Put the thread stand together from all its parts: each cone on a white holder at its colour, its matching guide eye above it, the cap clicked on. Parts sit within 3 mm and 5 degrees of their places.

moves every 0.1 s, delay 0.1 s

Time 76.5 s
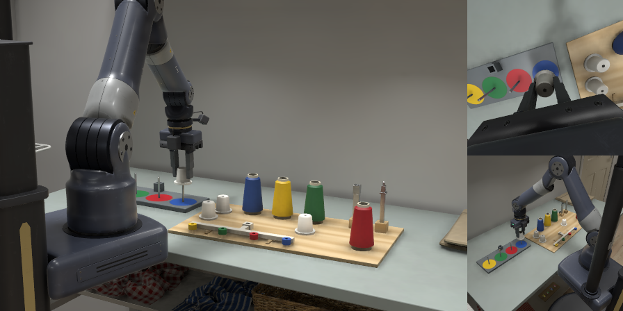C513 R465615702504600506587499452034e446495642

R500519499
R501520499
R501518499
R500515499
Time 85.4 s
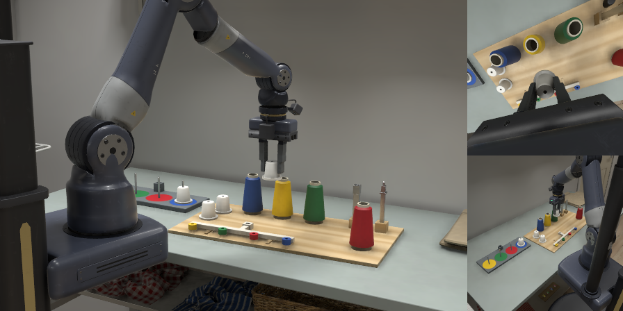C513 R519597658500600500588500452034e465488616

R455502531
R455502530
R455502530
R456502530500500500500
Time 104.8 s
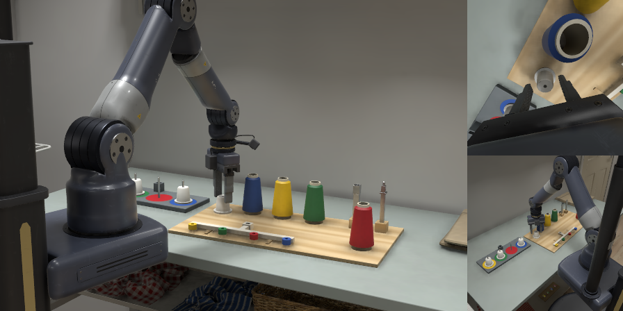C513 R493626684500600500544500410055e464501640

R500505499
hold
hold
hold
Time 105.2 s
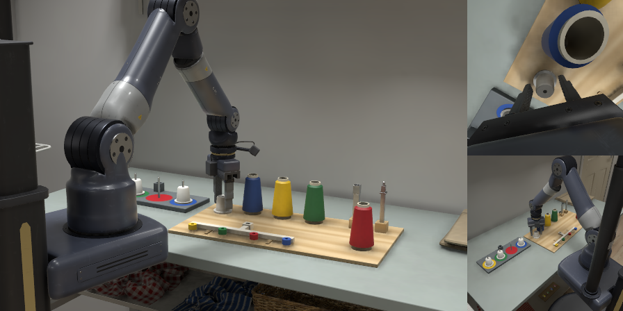C513 R493627684500600500544500410055e464501641

R500500499500500500475
hold
hold
hold
hold
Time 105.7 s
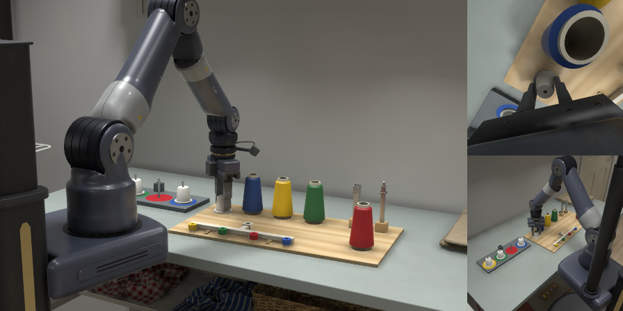C513 R493628684500600500544500410035e465502641

hold
R499499500500500500494
hold
R500499499
hold
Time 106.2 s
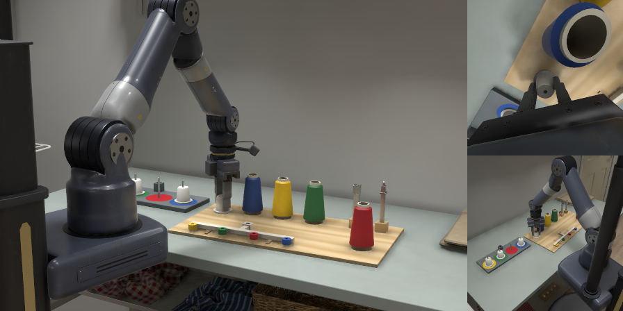C513 R493628684500600500544500410035e464502641

hold
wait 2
R500491500
R498482501500499500500
R491471504500497500500
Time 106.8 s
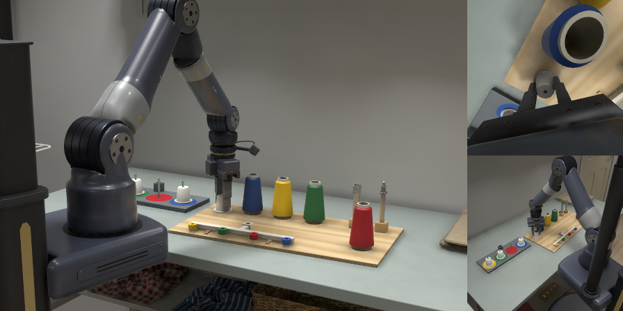C513 R493624684500600500545500410035e463500639

R483464510500494500500
R473465516500490500500
R466472521500487500500
R462480524500485501500
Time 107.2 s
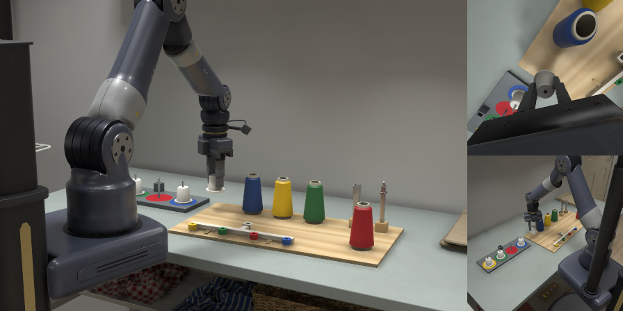C513 R482610691501600500557499418035e454493636

R461484525500484501500
R460488525500484500500
R460490525501484500500
R459494526501484501500
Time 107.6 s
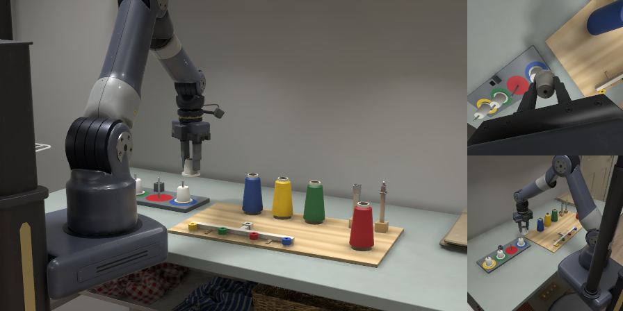C513 R466605701501600500573499431035e445493639

R461497526500485501500
R466503522500487500500
R473508517501490500500
R484511509500494501500
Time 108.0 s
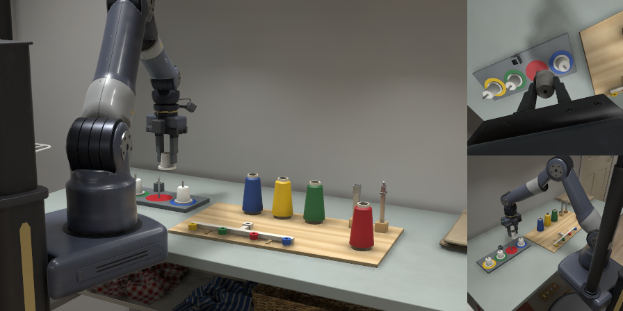C513 R450605711501600500586499448035e438497645

R494509503500497501500
R499505500
hold
hold
